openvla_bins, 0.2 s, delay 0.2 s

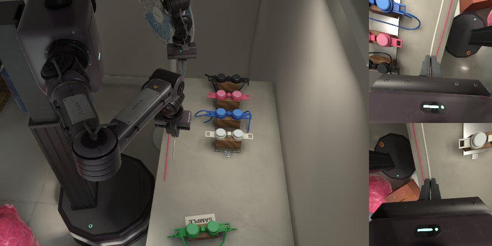R -32 34 1143, 4 48 88, 99 10 -10, 3. L -8 -199 1344, 2 80 60, -100 5 -3, 3. Base. Camera 1057, -1 -65 -76

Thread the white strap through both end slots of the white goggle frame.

162 115 133 144 132 129 0 142 141 110 112 122 118 0 128 128 128
